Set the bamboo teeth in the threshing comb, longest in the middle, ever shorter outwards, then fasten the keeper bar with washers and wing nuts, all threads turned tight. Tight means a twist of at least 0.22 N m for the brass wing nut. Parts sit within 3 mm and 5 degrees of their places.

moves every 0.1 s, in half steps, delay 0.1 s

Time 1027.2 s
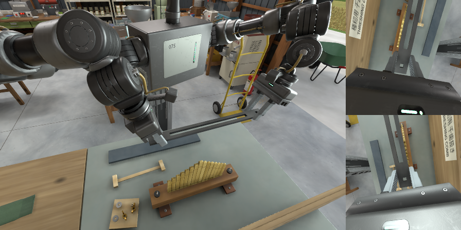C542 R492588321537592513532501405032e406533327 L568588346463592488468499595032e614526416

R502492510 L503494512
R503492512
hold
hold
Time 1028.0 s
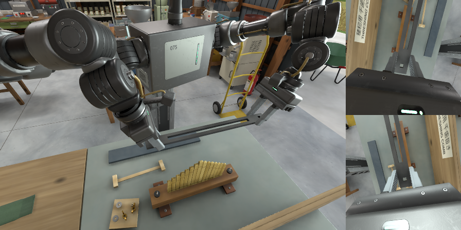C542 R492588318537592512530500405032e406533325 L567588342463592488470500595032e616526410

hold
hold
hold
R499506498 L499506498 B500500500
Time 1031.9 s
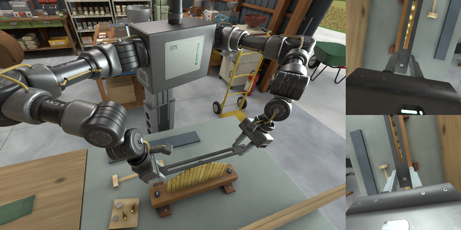C542 R492631318538592513530501405032e407552320 L567631342463592489470499595032e620553404

R501508502 L501510502
R501508502 L501508502
R501508502 L499508503
R499510503 L498508501
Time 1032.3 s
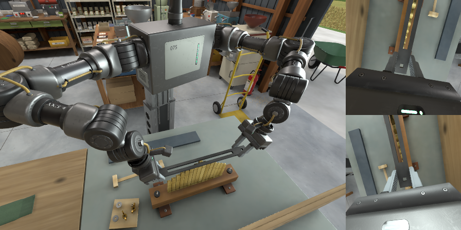C542 R492633318537592513530501405032e407553320 L567633342463592489470499595032e620555404

R500510500 L498510501
R501508502 L500510500
R501508502 L501510502
R501508502 L501508502
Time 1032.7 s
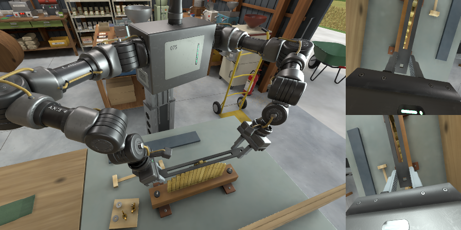C542 R492636318538592513530501405032e407554320 L567635342463592489470499595032e620557404

R501508502 L499508503
R499508503 L498508501
R499508503 L498508501
R500506500 L498506501
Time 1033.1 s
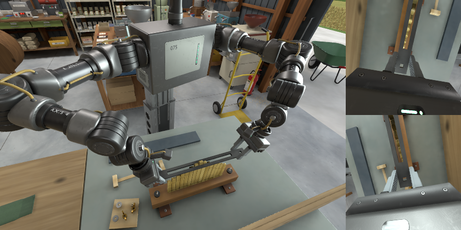C542 R492638318537592513530501405032e408555320 L567638342463592489470499595032e620558404

hold
R501498502
L501498502
hold
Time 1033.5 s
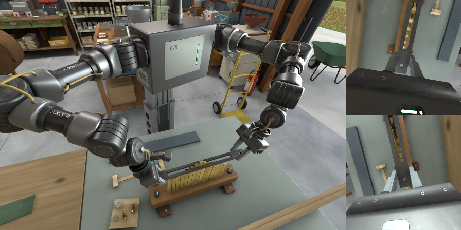C542 R492639318538592513530501405032e408556319 L567639342463592489470499595032e620559404

R501500502
R498506501 L498506501
R496516502 L496518500
R496532502 L496534500
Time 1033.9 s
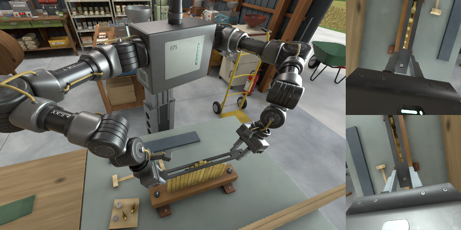C542 R492640318538592513530501405032e408556319 L567639342463592489470499595032e620559404

R498546501e509514496 L498546501
R500552500 L498552501
R501552502500500500500 L498552501
R501550502 L500552500e493528494
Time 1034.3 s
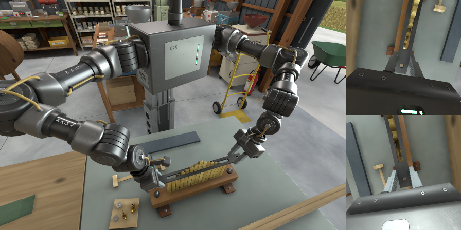C542 R491648318538592513530501405032e409559318 L567648342463592489470499595032e619565403

R499552503 L498552501
R499552503 L498552501
R499552503 L498550501
R501544502 L500544500
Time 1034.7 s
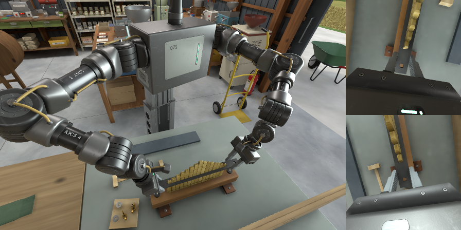C542 R491659318538592513530501405032e412564317 L567659342463592489470500595032e617571402

R501536502 L498536501
R501522502 L499524503
R501512502 L499512503
hold
